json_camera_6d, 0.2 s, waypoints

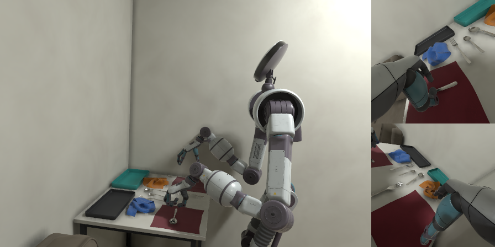R 26 287 1848, -6 99 14, -97 -2 -23, 119, tips 21 -14 152, 30 130 154, 6 130 155. L -57 461 1380, -6 99 14, 100 6 2, 9, tips 24 -38 133, 26 -79 136, 9 -54 92. Base. Camera 704, 6 -99 -14
{"right": {"position": [0.026, 0.287, 1.848], "rotation": [0.227, 0.154, -0.962, -0.972, -0.024, -0.234], "gripper": 0.119, "thumb": [0.021, -0.014, 0.152], "index": [0.030, 0.130, 0.154], "middle": [0.006, 0.130, 0.155]}, "left": {"position": [-0.057, 0.461, 1.380], "rotation": [-0.014, -0.144, 0.989, 0.998, 0.058, 0.022], "gripper": 0.009, "thumb": [0.024, -0.038, 0.133], "index": [0.026, -0.079, 0.136], "middle": [0.009, -0.054, 0.092]}, "base": [0.000, 0.000, 0.000]}

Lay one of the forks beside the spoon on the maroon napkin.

{"right": {"position": [0.026, 0.287, 1.848], "rotation": [0.227, 0.155, -0.962, -0.972, -0.024, -0.233], "gripper": 0.119, "thumb": [0.021, -0.014, 0.152], "index": [0.030, 0.130, 0.154], "middle": [0.006, 0.130, 0.155]}, "left": {"position": [-0.056, 0.461, 1.382], "rotation": [-0.005, -0.144, 0.990, 0.998, 0.058, 0.014], "gripper": 0.009, "thumb": [0.024, -0.038, 0.133], "index": [0.026, -0.079, 0.136], "middle": [0.009, -0.055, 0.092]}, "base": [0.000, 0.000, 0.000]}
